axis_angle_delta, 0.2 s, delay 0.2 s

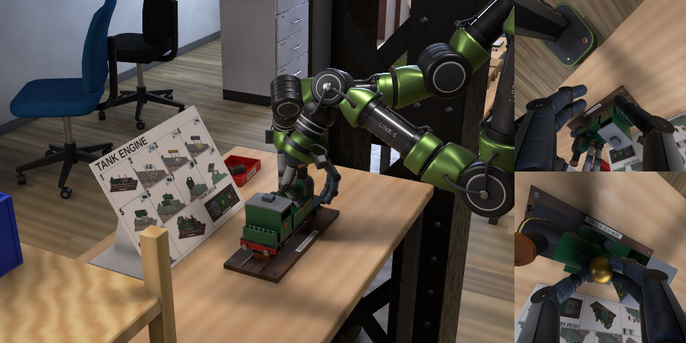R 615 36 1002, -8 13 -99, -52 84 15, 23, tips 0 -21 145, 12 20 146, -12 19 146. L 462 217 1082, -10 -10 -99, 72 68 -14, 38, tips 0 28 146, 12 -27 147, -12 -27 147. Base. Camera -82 1416 1756, 44 -79 -42, -88 -48 -2

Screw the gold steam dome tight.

right position: -0.3 0.0 0.0; rotation: -0.01 0.01 -1.00 55.0; gripper: 0.8; thumb: 0.0 1.6 -0.6; index: 0.0 -1.1 -0.4; middle: 0.0 -1.0 -0.4
left position: -0.1 0.0 0.0; gripper: 3.8; thumb: 0.0 0.0 0.0; index: 0.0 -0.1 0.0; middle: 0.0 0.0 0.0
base: 0.0 0.0 0.0
